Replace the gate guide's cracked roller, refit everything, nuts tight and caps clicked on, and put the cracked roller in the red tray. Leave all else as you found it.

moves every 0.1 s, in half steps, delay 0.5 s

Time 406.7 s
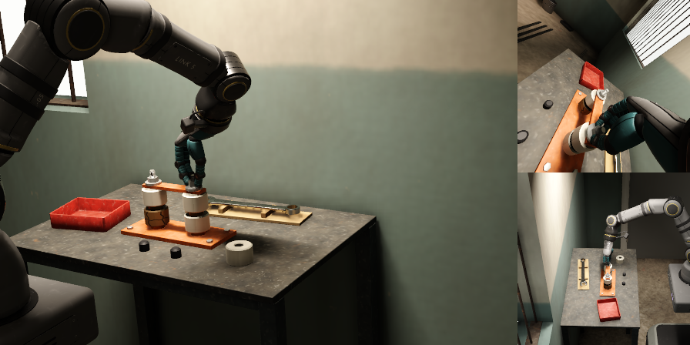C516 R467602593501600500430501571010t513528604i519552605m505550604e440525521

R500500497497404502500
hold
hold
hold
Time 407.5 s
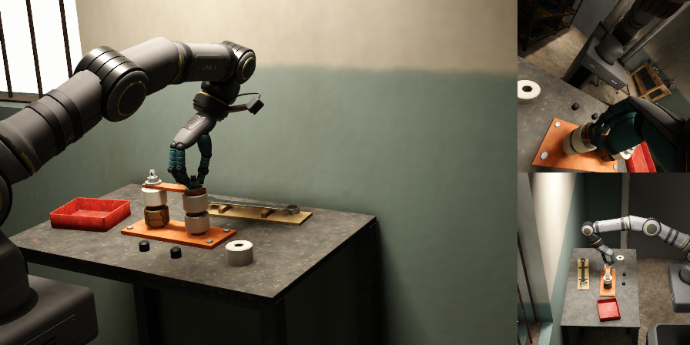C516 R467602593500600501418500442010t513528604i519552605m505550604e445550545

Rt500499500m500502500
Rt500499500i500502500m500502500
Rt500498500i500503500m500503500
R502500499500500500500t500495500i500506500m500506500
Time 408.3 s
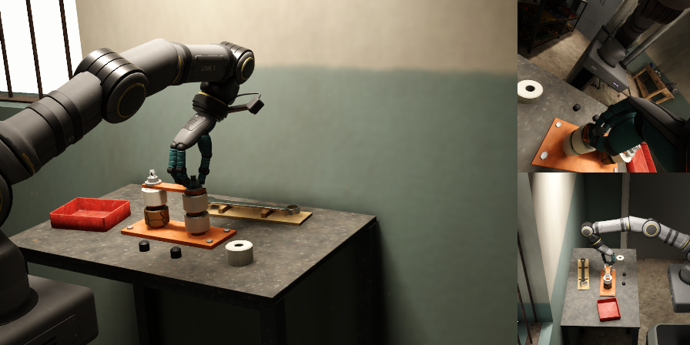C516 R467602593500600500419500441015t513526604i520554605m505552604e445550545

R502498499
R502496499500508500500
R502496499500544500500
R500498500500588500500
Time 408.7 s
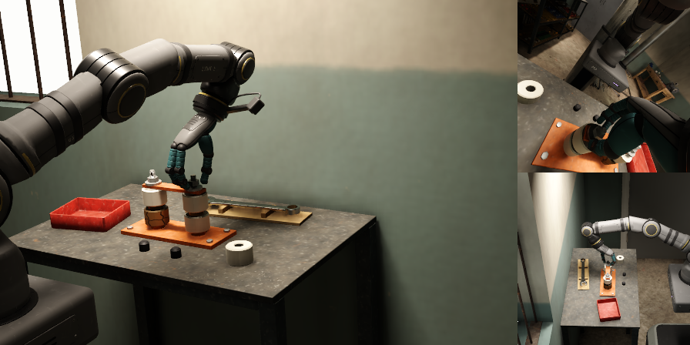C516 R467602593500600500419500441027t513520604i520559605m505559605e445550545

R500498500500622500500
R499498498501636502500
R499498498501642502500
R500498497501642502500
R502498499500642500500
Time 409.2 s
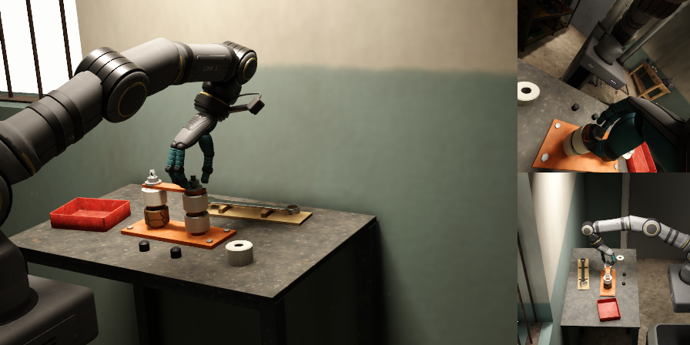C516 R467602593500600500413500450026t513520604i520559605m505559605e446550544

R502498499500642500500
R502500499502642499500
R500500497502642499500
R500500497502642499500
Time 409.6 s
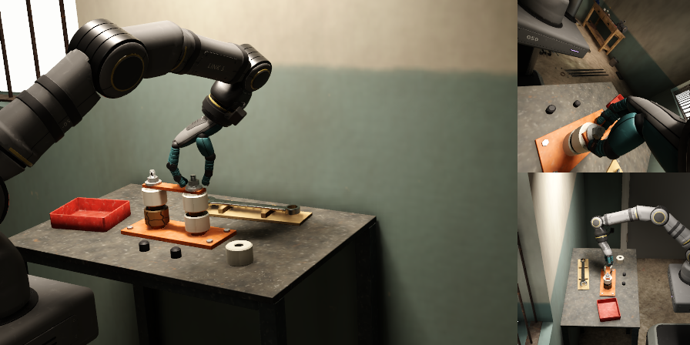C516 R467602593500600500403500523026t513520604i520559605m505559605e448538531

R502500499500638500500
R502500499502620499500
R502500499502602499500
R502498499502586499500
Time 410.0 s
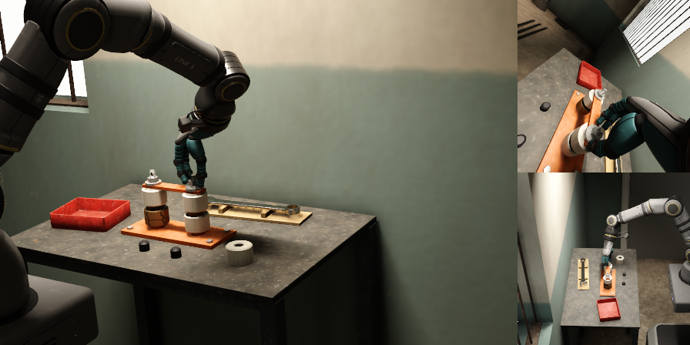C516 R467602593500600500458500591026t513520604i520559605m505559605e435520517

R501498502503580500500
R500498503503576500500
R500498503503574500500
R500498503500572500500
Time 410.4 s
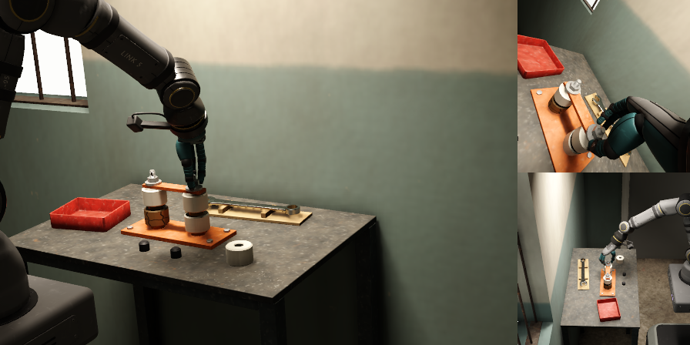C516 R467602592500600499522501598026t513520604i520559605m505559605e423514515

R502498503500584500500
R504498502499602498500
R504498502500622497500
R504496502500634497500
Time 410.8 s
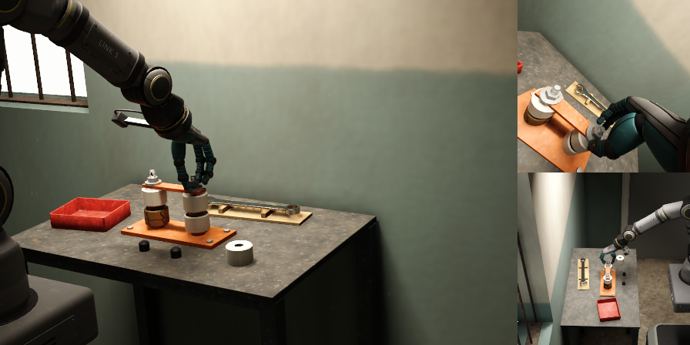C516 R467602592500600500562501578026t513520604i520559605m505559605e414512517

R501498502500640497500
R500500500499642498500
R498502501500642500500
R500502500500642500500
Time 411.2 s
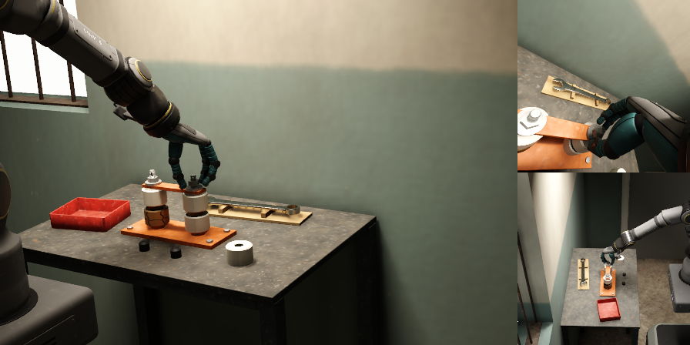C516 R467602592499600499592502540026t513520604i520559605m505559605e408513523

R500502500500642500500
R499502498498640501500
R499500498500640503500
R500500500501640502500
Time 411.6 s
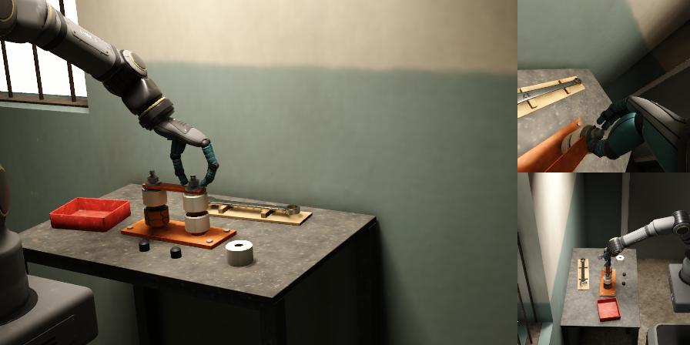C516 R467602593500600500593500463026t513520604i520559605m505559605e404520537

R502498499501620502500
R502498499500578503500
R500498497
hold
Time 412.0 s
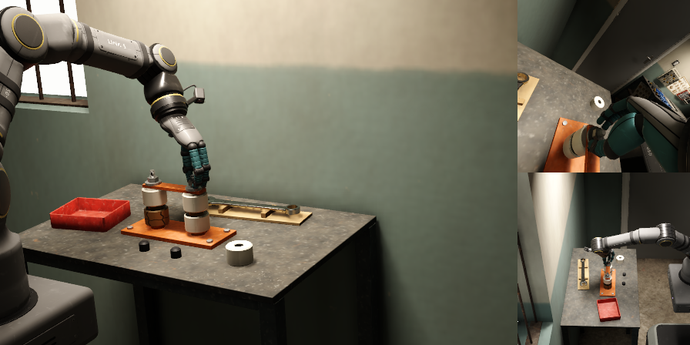C516 R467602593501600500538500407026t513520604i520559605m505559605e409534553

R500500497500502500500
hold
hold
Rt500502500i500499500m500497500
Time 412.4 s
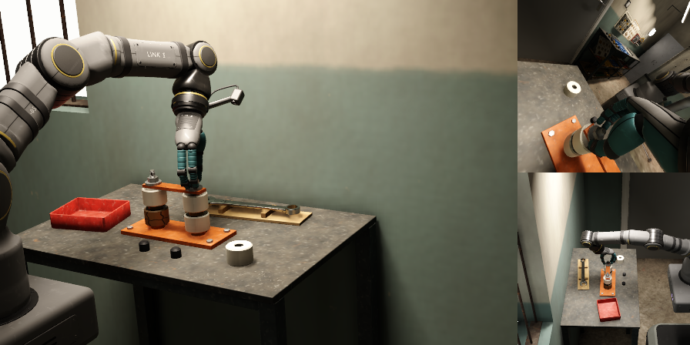C516 R467602593500600500477500403026t513520604i520559605m505559605e421547558

Rt500508500i500493500m500492500
Rt500507500m500494500
Rt500505499i500498500m500498499
Rt501509497i500497499m500497498
Rt501512496i499497499m500496498
Rt501513496i499496499m500495498
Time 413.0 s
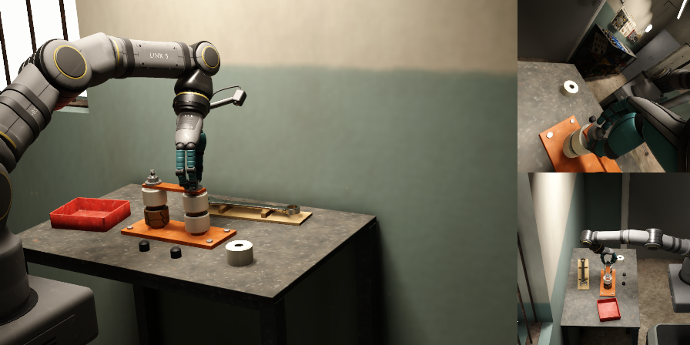C516 R467602593500600500474500403025t513520604i520559605m505558605e422547558

Ri499497499
R499498498500496500500t501513496i500496499m500494498
R500498500500460500500
R500498500500416500500
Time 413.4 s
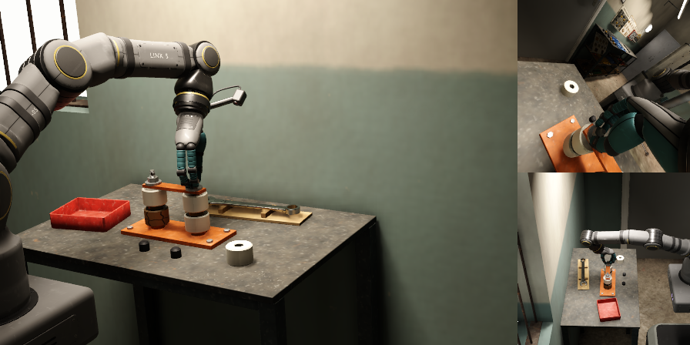C516 R467602593500600500475500403014t513526604i520553605m505552604e422547558

R500498497500380500500t500511497i500498500m500495499
R500498497500364500500t499508498i500499500m500496499
R500498497499360498500t499510497i500498499
R502498499499358498500t500512496m499495498
R502498499499358498500t500514496i499497499
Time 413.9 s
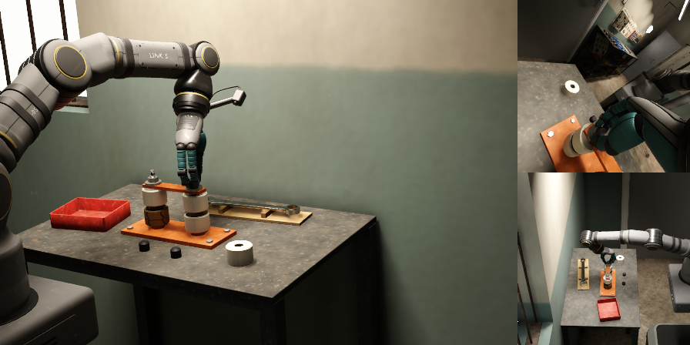C516 R467602593500600500479500402011t514528604i519551604m505552604e421547558

R502498499500358500500t500514495
R502500496500358500500
R502500496500360500500
R502500496500362500500
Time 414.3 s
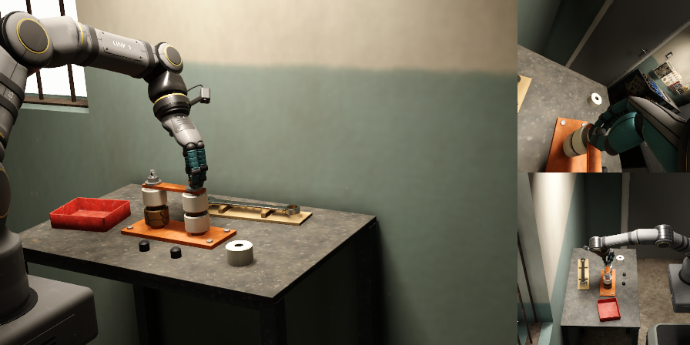C516 R467602593500600500556500417011t514527604i520550604m506551605e406530550

R503500498500368500500t499513496m500495498
R503500498500382500500
R503500498502402499500
R506500498502418499500
